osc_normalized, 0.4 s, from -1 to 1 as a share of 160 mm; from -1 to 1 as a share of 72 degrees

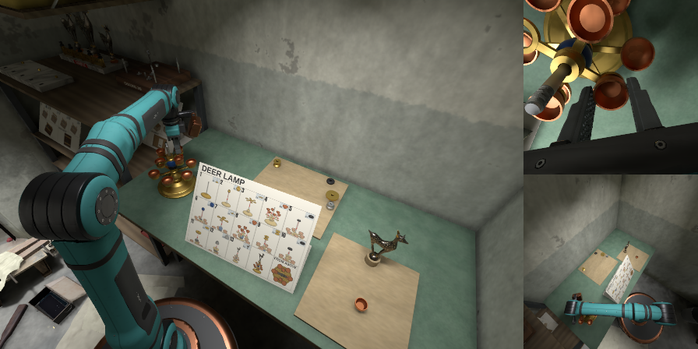R 665 151 175, 0 0 -100, 87 49 0, 35. Camera -76 -372 805, 72 16 -67, 24 -97 2

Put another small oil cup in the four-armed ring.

[0.001, 0.000, -0.003, -0.001, 0.001, -0.007, 0.16]
